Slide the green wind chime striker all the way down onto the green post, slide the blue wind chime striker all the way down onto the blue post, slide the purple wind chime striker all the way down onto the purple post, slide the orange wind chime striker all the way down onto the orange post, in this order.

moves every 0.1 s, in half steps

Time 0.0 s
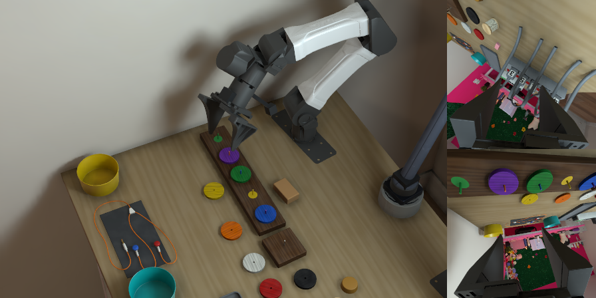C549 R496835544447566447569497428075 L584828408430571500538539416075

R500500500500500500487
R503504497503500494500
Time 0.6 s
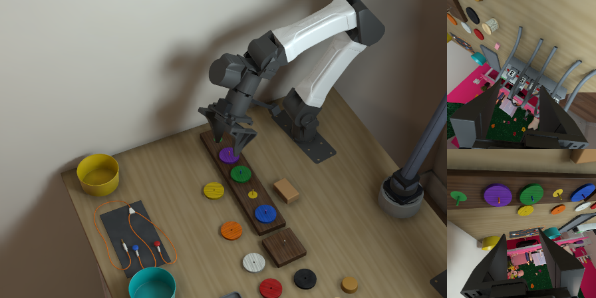C549 R500839541462581456569494428062 L584828408430571500538539416075

R542546468546496459500
R539546474543496467500
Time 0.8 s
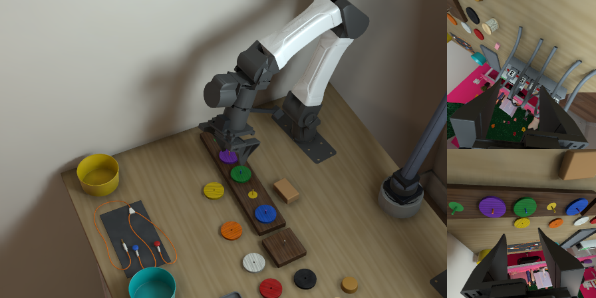C549 R504844538474591468569495428062 L584828408430571500538539416075

R532542481534496478500
R523534489524496488500
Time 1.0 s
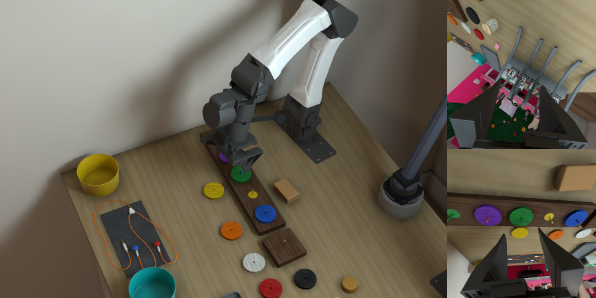C549 R507848536480595478570498429062 L584828408430571500539539416075

R513526493514498495500
R506518497
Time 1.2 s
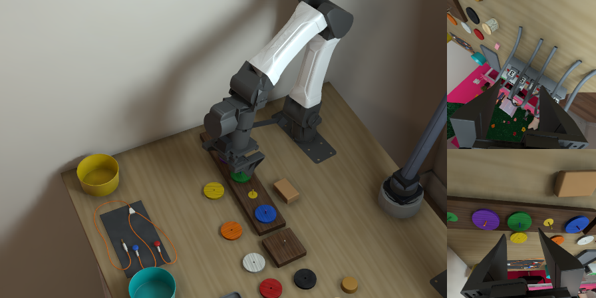C549 R508850536481596481571500429062 L584828408430571500538539416075

R501510499
R501506501501500499500
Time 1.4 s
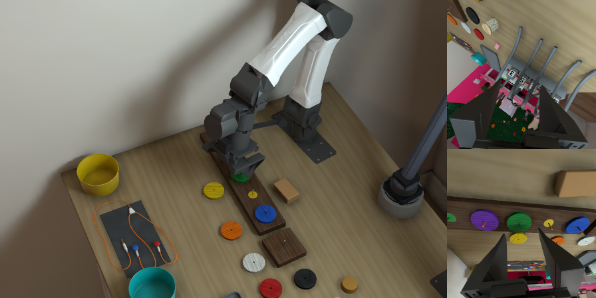C549 R507850536481596481570500429062 L584828408430571500538539416075

hold
hold
R501506501
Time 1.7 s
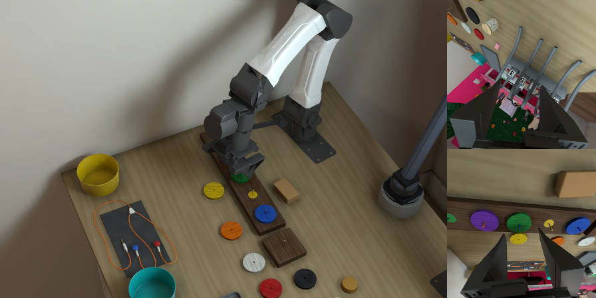C549 R508850536482596481571500429062 L584828408430571500538539416075

R501516507
R501526510
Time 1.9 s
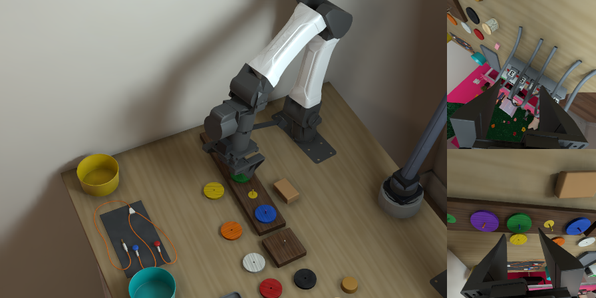C549 R508851536481596481570500429062 L584828408430571500538539416075

R501530510504500499500
R501526507503500500494
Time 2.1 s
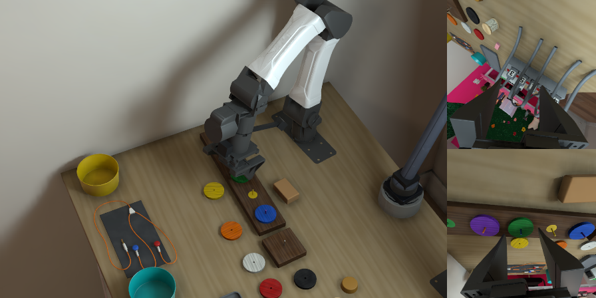C549 R508854537482597482571500429062 L584828408430571500539539416075

R500520506
R500516506500500500460
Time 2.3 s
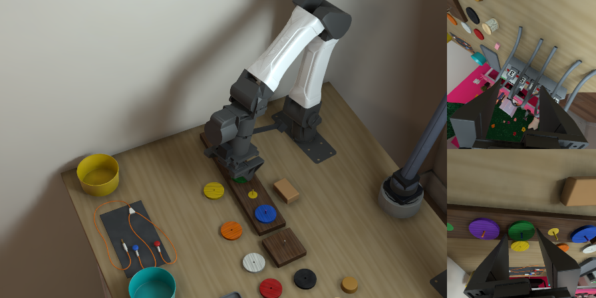C549 R508856537482597483571501429056 L584828408430571500538539416075

R501508501501500499460
R499506501500500500490
R497502500500500500490
R496498498500500500490
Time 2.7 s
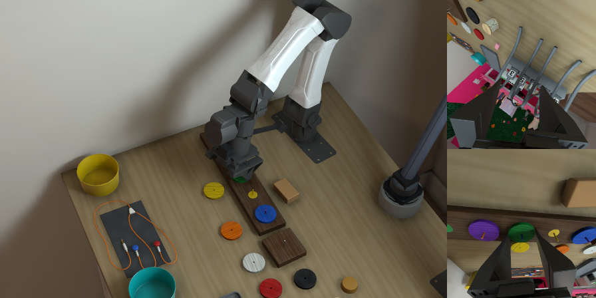C549 R508856537482597482571500429048 L584828408430571500538539416075

R496490498
R496480498
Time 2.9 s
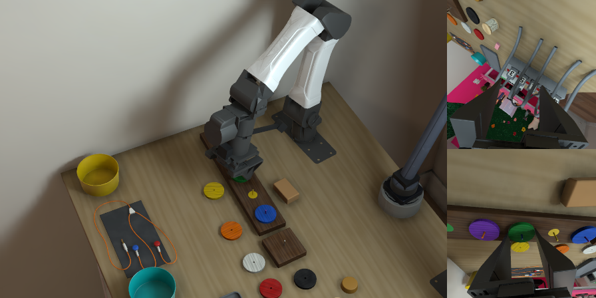C549 R508855537482597483571500429048 L584828408430571500538539416075

R496470498
R496462501
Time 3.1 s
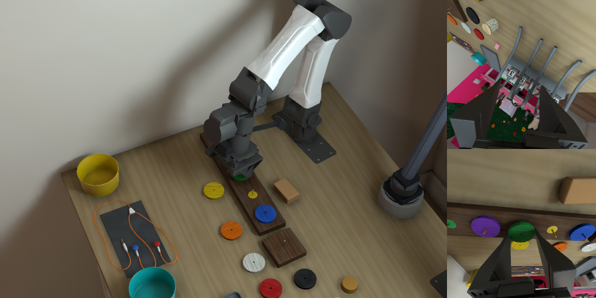C549 R508853537483597483571500429048 L584828408430571500538539416075

R493464510499504501500
R488470522499510501500
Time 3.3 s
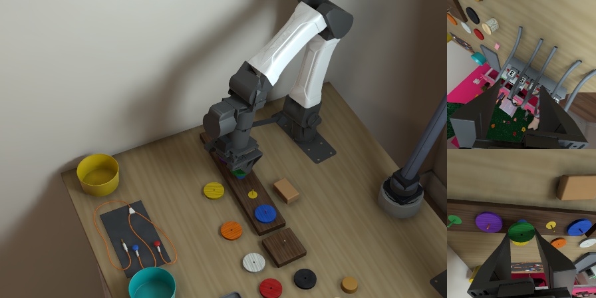C549 R507850538482597483569500428048 L584828408430571500538539416075

R479482548500522500500
R470492570500530500500
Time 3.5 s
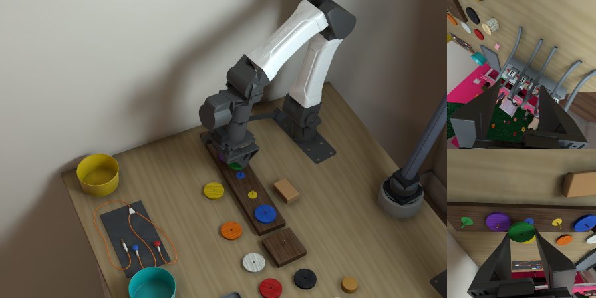C549 R505848543481597484564500423048 L584828408430571500538539416075

R464498584500534500500
R466504586500534500500
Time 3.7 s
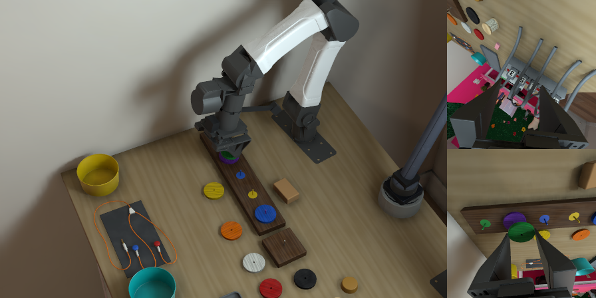C549 R501848551479597487554500416048 L584828408430571500538539416075

R463504583499532501500
R460504580499532501500
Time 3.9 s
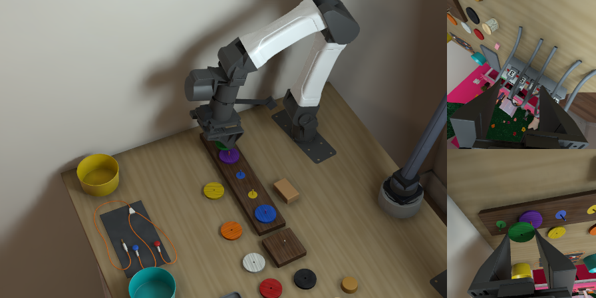C549 R498848559477597489545500411048 L584828408430571500538539416075

R470508567497526500500
R485514551499520499500
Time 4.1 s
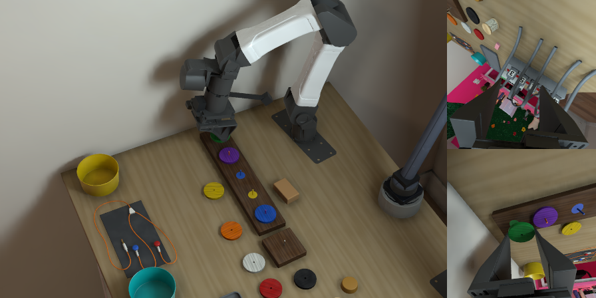C549 R495849565476597490537500407048 L584828408430571500538539416075

R491510528
R494508514500506500500
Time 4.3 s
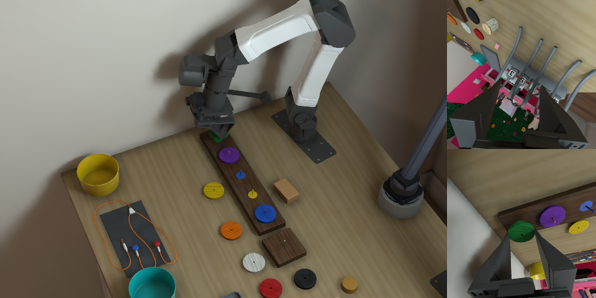C549 R495850568476597491534500406048 L584828408430571500538539416075

hold
R499504501
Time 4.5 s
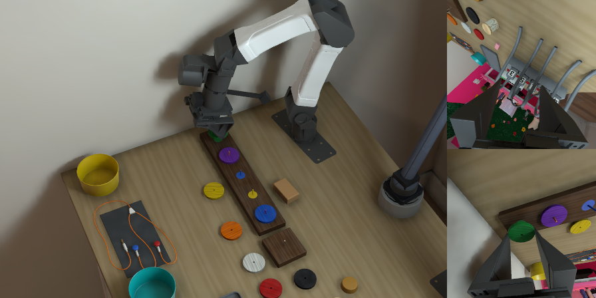C549 R494851568476597491534500406048 L584828408430571500539539416075

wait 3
R499498499
R497494497500498500500
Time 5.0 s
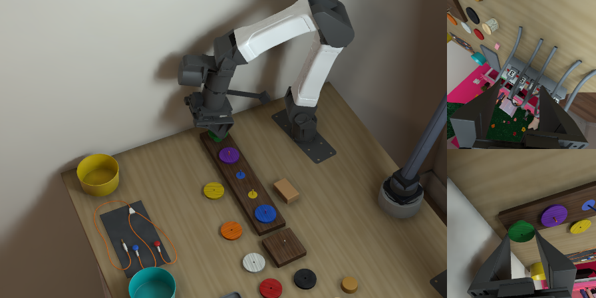C549 R494850568476597491534500406048 L584828408430571500538539416075

R497496497
R499504496
